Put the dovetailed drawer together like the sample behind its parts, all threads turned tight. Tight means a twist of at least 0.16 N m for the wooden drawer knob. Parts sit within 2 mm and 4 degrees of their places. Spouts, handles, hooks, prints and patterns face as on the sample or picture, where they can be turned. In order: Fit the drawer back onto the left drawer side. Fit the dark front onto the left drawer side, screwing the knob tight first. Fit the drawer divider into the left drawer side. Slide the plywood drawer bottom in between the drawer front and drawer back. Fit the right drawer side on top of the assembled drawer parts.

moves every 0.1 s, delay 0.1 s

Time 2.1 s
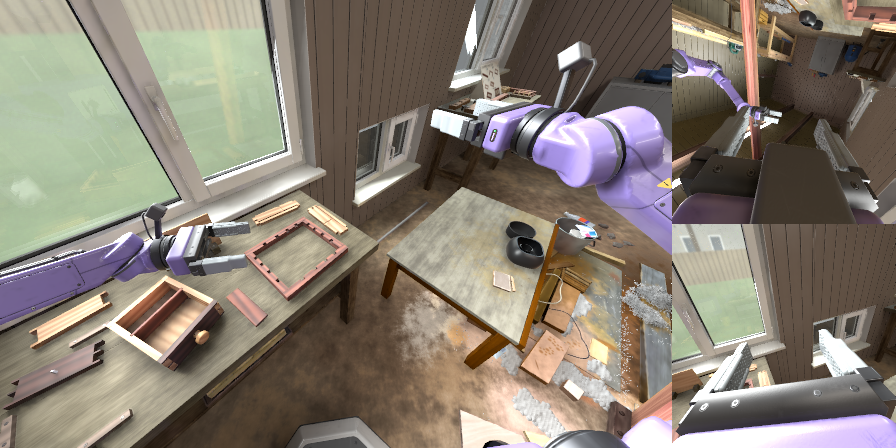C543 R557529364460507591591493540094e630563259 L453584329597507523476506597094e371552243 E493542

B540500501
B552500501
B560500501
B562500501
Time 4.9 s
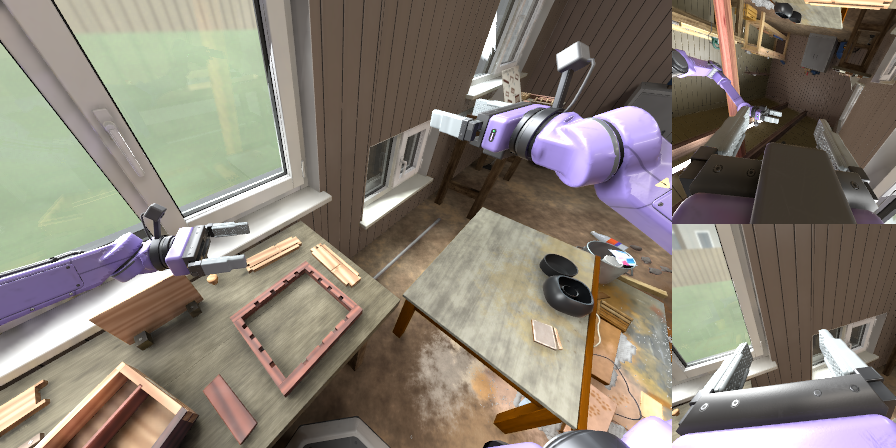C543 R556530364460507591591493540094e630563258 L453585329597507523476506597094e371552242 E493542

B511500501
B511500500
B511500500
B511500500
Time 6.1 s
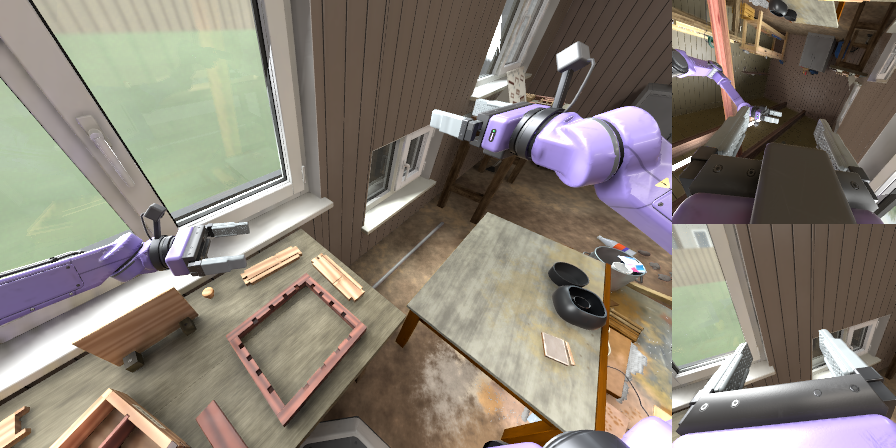C543 R556530364460507591591493540094e630563258 L453585329597507523476506597094e371552242 E493542

B504500500
B503500500
hold
hold
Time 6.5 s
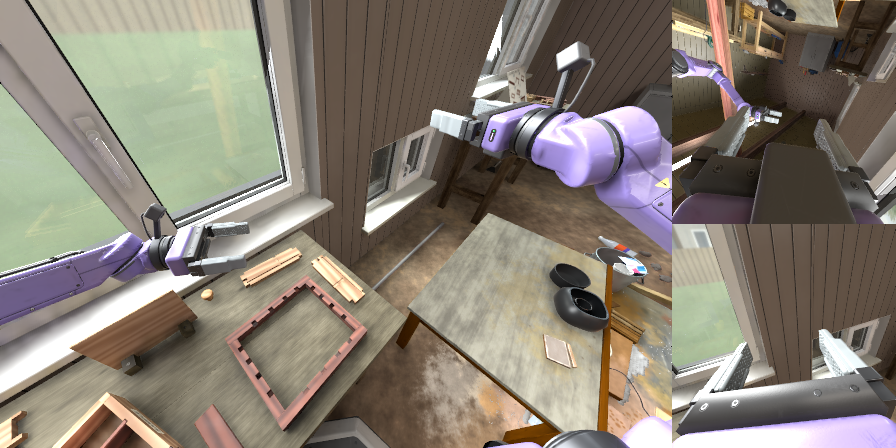C543 R556530364460507591591493540094e630563259 L453585329597507523476506597094e371552242 E493542

hold
hold
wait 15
E513503
E540509
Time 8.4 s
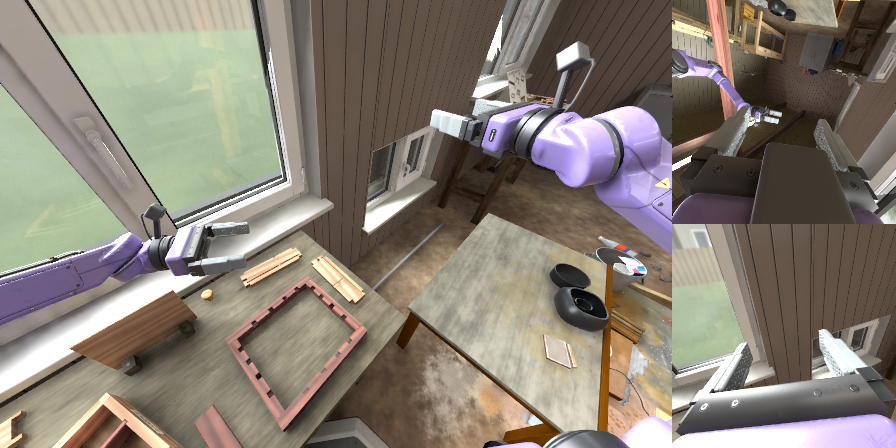C543 R556530364460507591591493540094e630563259 L453585329597507523476506597094e371552242 E493542

E575516
E608523
E629527
E634529
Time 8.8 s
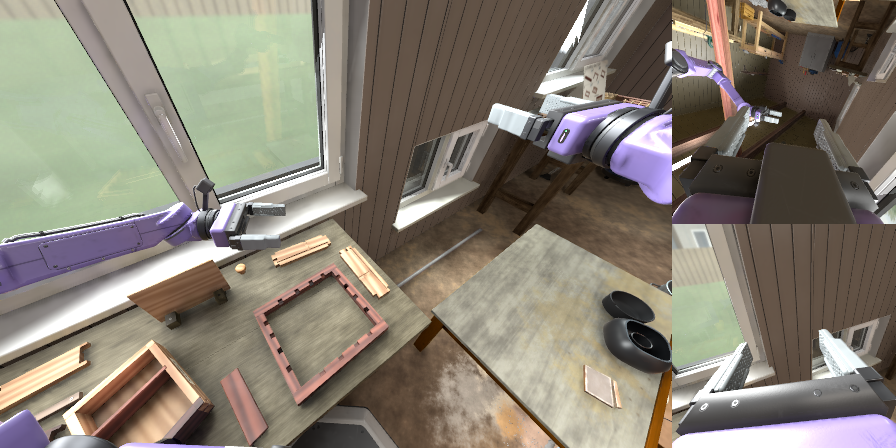C545 R586528348482507598598493518094e634562229 L477583338600507501499506600094e378551272 E506545

E621526
E593520
hold
hold
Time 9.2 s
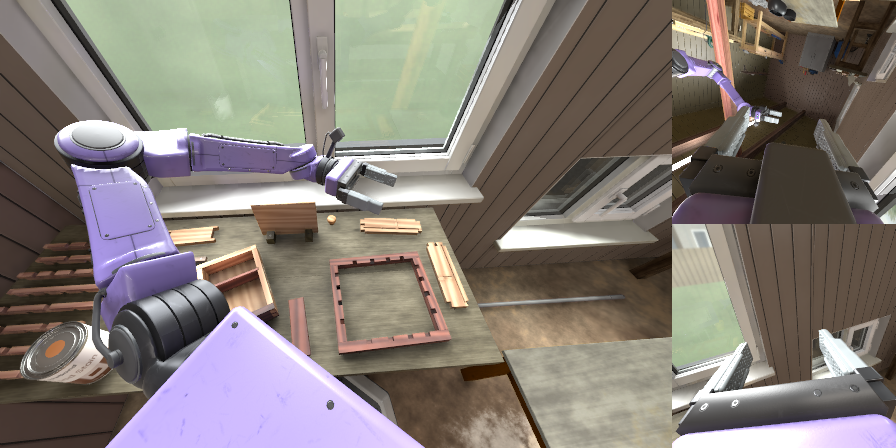C552 R636526288536507593593493465094e615559162 L537581336586507449551506586094e418549331 E537552

hold
hold
hold
hold
hold
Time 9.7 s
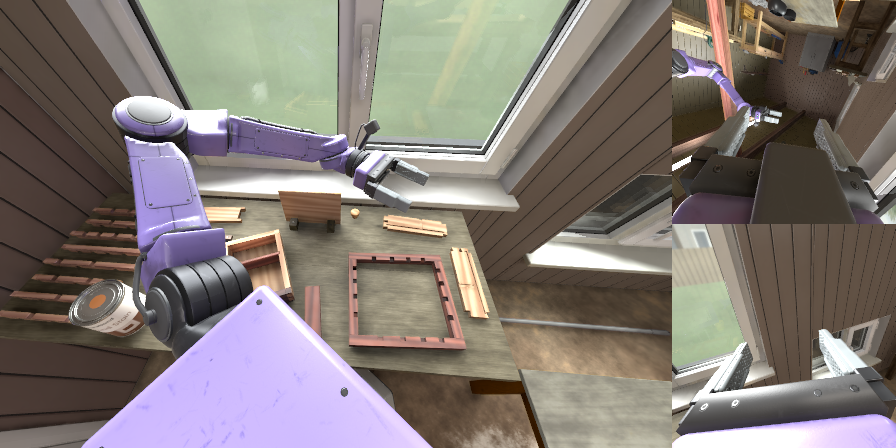C553 R639526280541507591591493460094e611559155 L543581334583507444556506583094e424548336 E541553

B500500502
B500500509
B500500522
R499500501 B500500538
L498500501 B500500552
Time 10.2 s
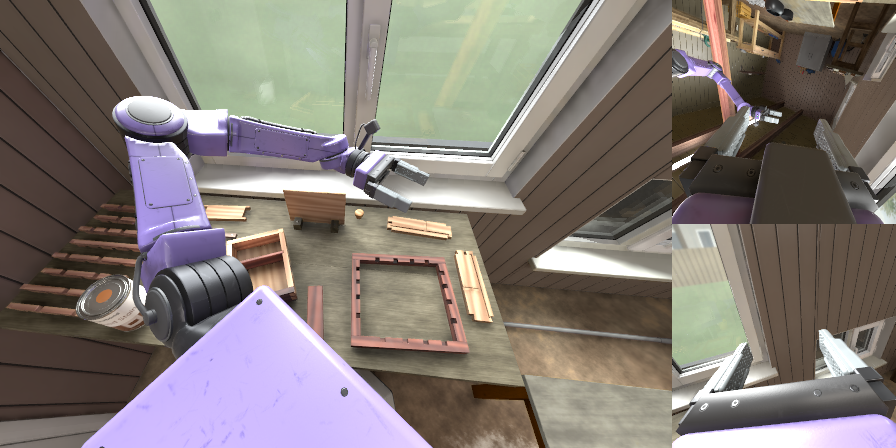C553 R639526280541507591591493460094e610559155 L543581334582507444556506583094e424548336 E541553

R499500502 B500500563
R499500502 B500500571
B500500577
L499500500 B500500580
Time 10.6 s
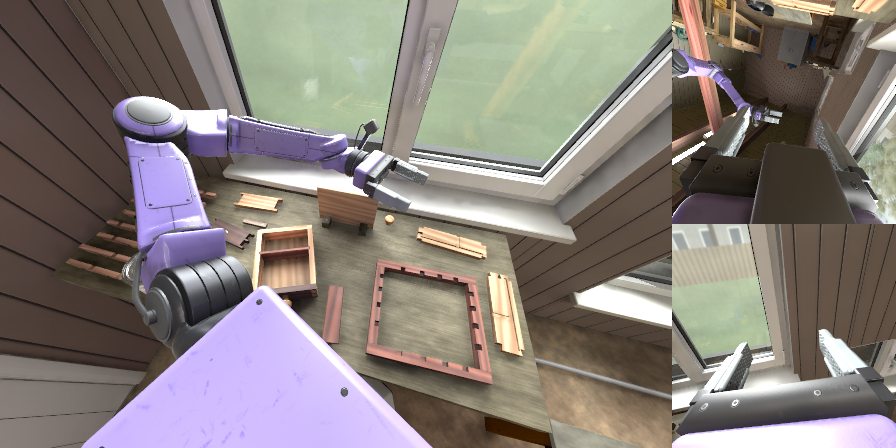C553 R639526281541507591591493460094e609559152 L543581334582507444556506583094e427548337 E541553

B500500581
B500500578
B500500573
B500500565
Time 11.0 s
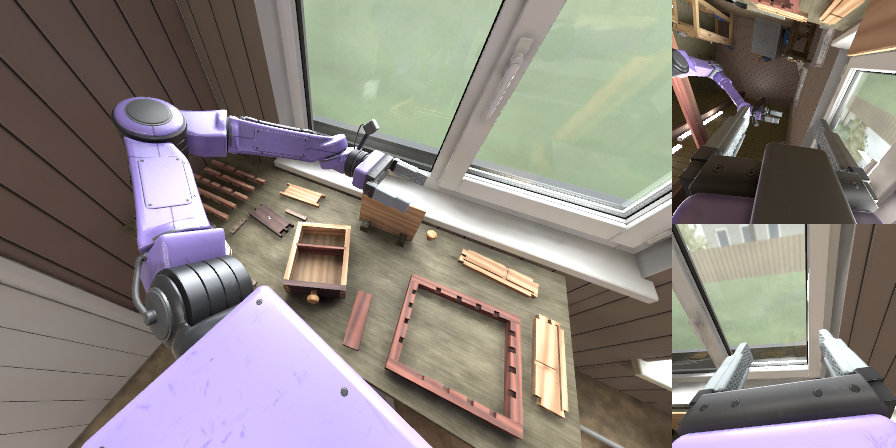C553 R639526281541507591591493460094e609559152 L543581334583507444556506583094e427549337 E541553

B500500554
B500500541
L501500499 B500500527
R501500498 L502500499 B500500513
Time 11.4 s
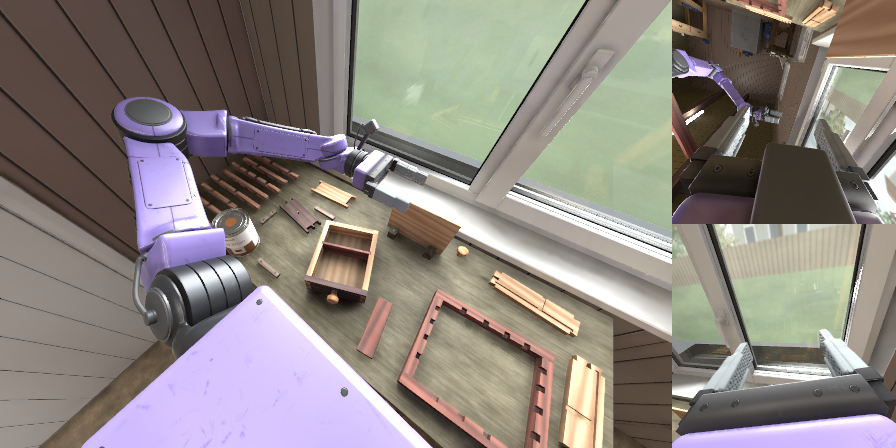C553 R639526281541507591591493460094e610559154 L543581334583507444556506583094e425549336 E541553

R501500497
hold
hold
hold
